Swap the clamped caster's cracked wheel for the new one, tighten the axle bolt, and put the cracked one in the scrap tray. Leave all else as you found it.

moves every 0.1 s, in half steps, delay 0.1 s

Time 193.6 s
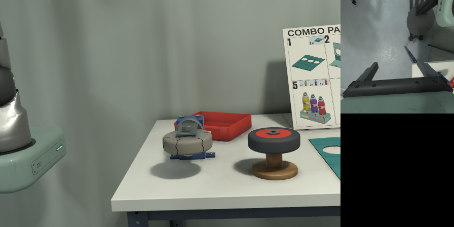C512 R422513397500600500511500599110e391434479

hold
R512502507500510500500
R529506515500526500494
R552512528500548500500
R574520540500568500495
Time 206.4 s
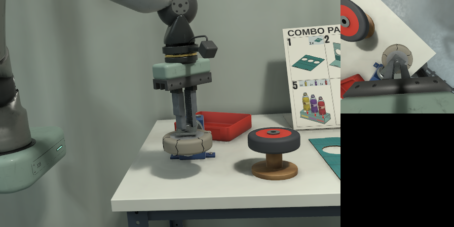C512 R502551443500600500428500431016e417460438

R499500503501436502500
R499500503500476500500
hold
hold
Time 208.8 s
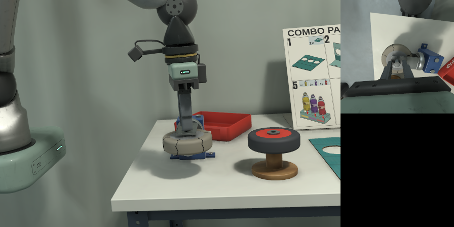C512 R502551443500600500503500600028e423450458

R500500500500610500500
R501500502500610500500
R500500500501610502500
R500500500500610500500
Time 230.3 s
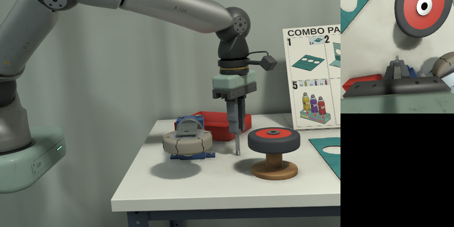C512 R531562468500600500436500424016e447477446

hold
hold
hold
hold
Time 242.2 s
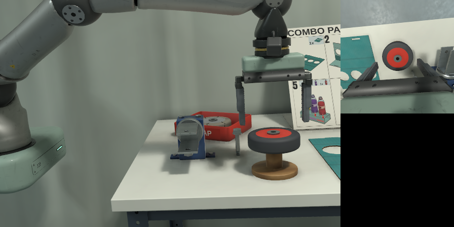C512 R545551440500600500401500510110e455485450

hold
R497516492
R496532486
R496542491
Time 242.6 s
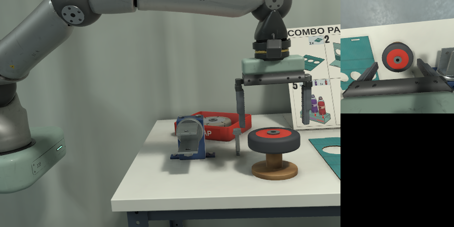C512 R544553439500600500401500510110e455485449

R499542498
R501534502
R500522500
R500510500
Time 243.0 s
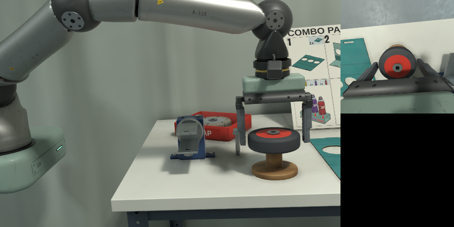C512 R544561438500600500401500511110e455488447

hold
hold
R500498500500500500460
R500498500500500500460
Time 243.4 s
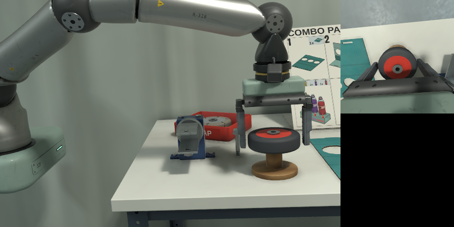C512 R544562438500600500401500511110e455488447

R500500500500500500460
R500500500500500500490
R500500500500500500490
R500500500500500500490
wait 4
R500480500
R497464499e494490499
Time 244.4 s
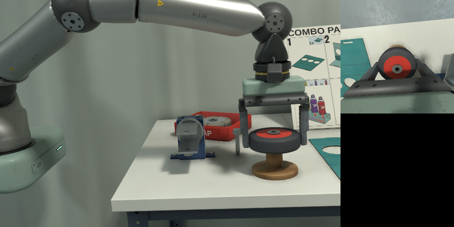C512 R544562438500600500401500511099e455488447

R488464496
R471478488
R446484480
R424482471
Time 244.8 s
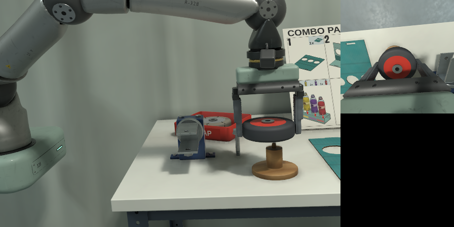C512 R540555436500600500401500510099e452484446

R409482464
R404482463
R402482464e416448479
R404482463e418454485
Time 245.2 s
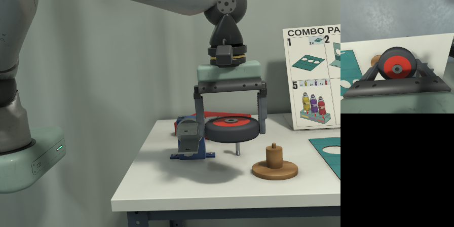C512 R520552428501600500401501511099e435471440

R416484467e430462491
R430492474
R449510481
R465530487
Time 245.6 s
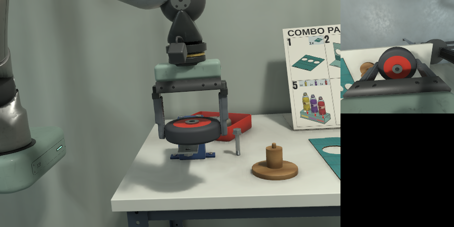C512 R503550421500600500401500511099e419462437

R483544497
R496548505
R502536521
R504518528
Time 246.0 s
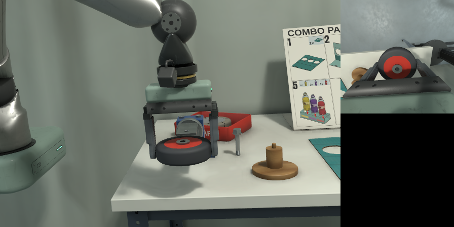C512 R499559421500600500401500511099e418463435

R502504521
R502500506
hold
hold
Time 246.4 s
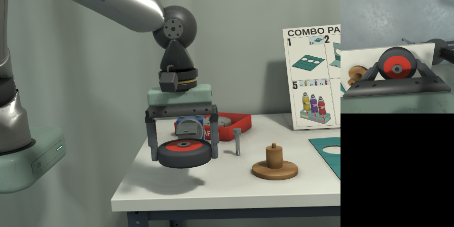C512 R500561425500600500401500511099e419463436

R503498522
R506498542
R508498548
R505500540
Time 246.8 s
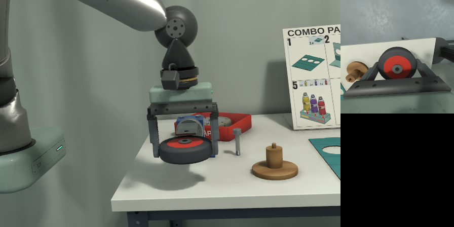C512 R500560431500600500401500510099e420461438

R503498529
R502498521
R501500512
hold
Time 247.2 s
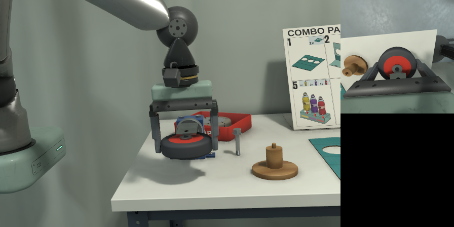C512 R501561437500600500401500511099e421460441

R500498500
Re498504494
hold
hold
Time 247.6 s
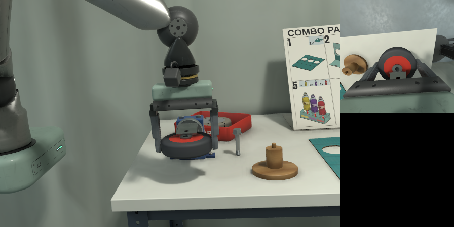C512 R501560437500600500401500511099e421460440

R504498517
R504500531
R504500531
R502500521
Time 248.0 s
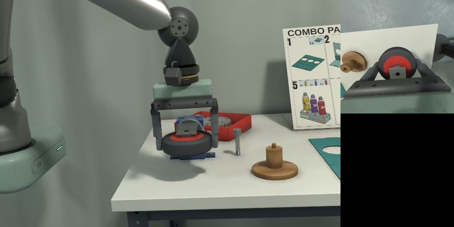C512 R501561441500600500401500511099e421459441

R502500511
hold
hold
hold
R500500500500500500511
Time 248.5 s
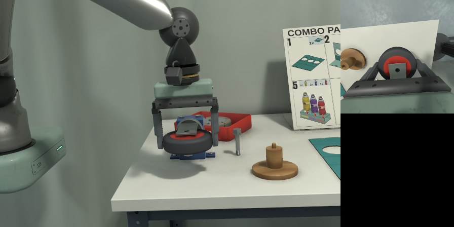C512 R502561443500600500401500511099e422459442

hold
hold
hold
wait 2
R500472500
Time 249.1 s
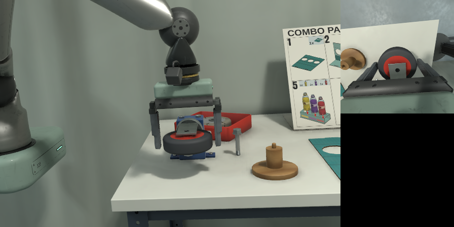C512 R502561443500600500401500511110e422459442

R500444500500500500497
R503430505500496500500
R512436511500488500487
R531454525500476500500
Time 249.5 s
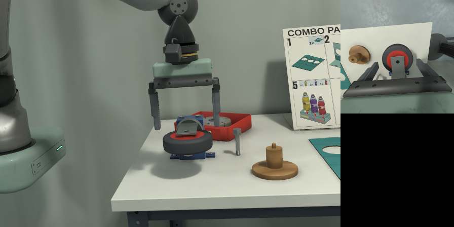C512 R502549444500600500400500508095e419456445

R547476538500462500481
R566494552500448500500
R574504561500438500482e567546492
R576510565500436500500e572552496
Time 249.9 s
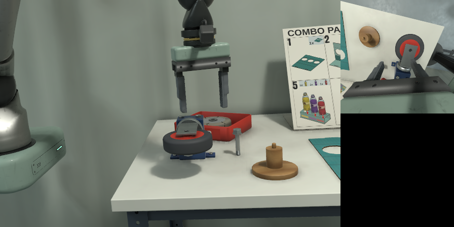C512 R514544453500600500403500476061e425458446

R572514558500440500489e570550504
R562526550500442500500e564548506
R547540538499448498500e552546502
R527544523499462498500e532534498
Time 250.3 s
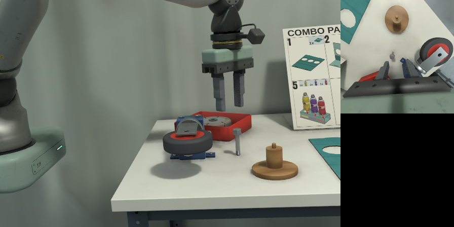C512 R528549466499600500424500435046e441469447

R511538509500478500500
R503524501500490500500
R500512500502496499500
R500504500
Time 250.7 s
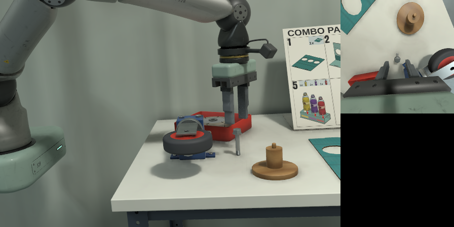C512 R531556468500600500435500424046e446475446

R500502500500498500500
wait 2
R499500498
hold
R500502500500502500482
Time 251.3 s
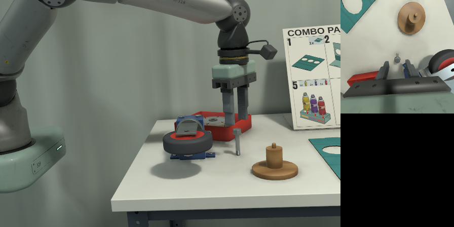C512 R531556468500600500436500423046e446476446

R500514500
R500528500
R499528498
R500518500
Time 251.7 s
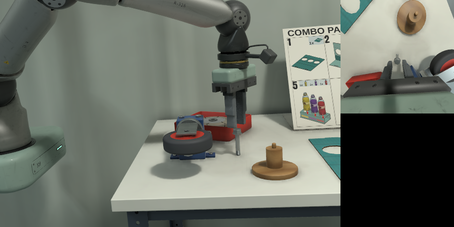C512 R531559468500600500435500424028e446477446

R500508500
hold
hold
R500500500500500500472
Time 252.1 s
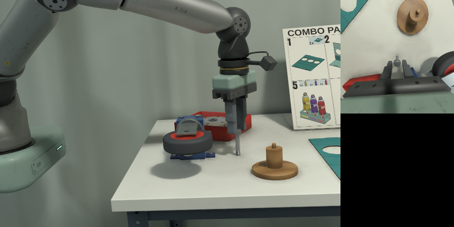C512 R531562468500600500435500424028e447477445

hold
hold
hold
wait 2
R500476500
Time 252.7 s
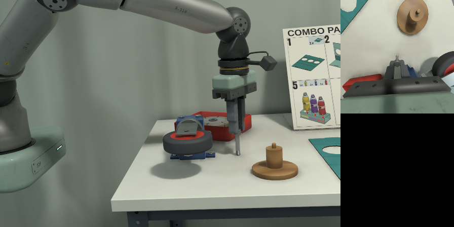C512 R530562468500600500435500424016e447477445

R500450500
R495432496
R489428491
R474436479
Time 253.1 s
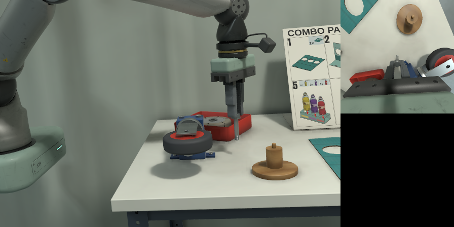C512 R530551467500600500435500424016e445474446

R459448467e451470484
R443462454
R433470446500500500500
R429472444
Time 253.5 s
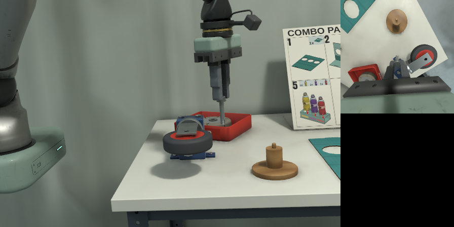C512 R520540459500600500435500424016e434466444

R430472441
R437476448
R448480458
R465490473
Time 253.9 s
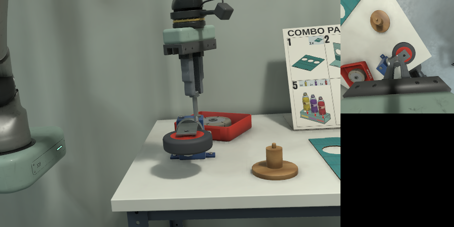C512 R506535447500600500435500424016e418459440

R480502484
R491514494
R496522498
R499516498
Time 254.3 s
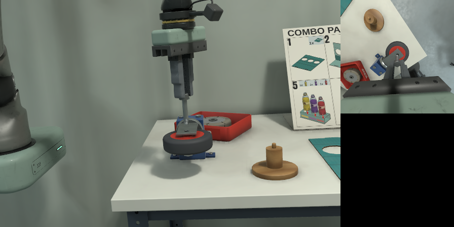C512 R502536444500600500435500424016e413457439

hold
R500500500
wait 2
R500508500
R500516500e502510489
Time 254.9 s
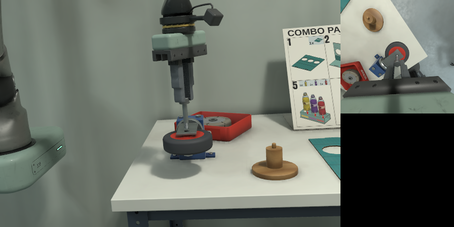C512 R502537443500600500435500424016e414458439

R500520500
R499518498
R500510500
hold
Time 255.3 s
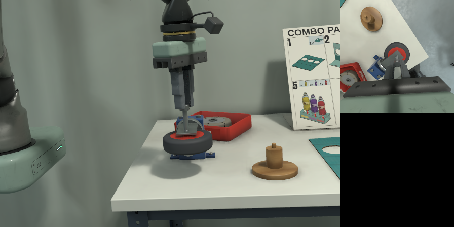C512 R502541443500600500435500424016e414459437

hold
R500522500
R501542502
R501540502
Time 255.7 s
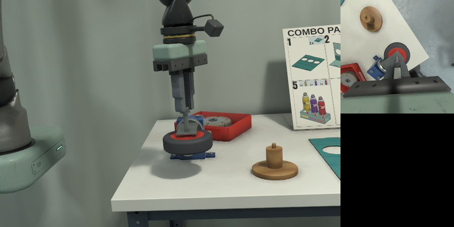C512 R502543443500600500435500424016e415460437

R500526500500508500500
R500514500500546500500
R500506500500588500500
R500500500500606500500
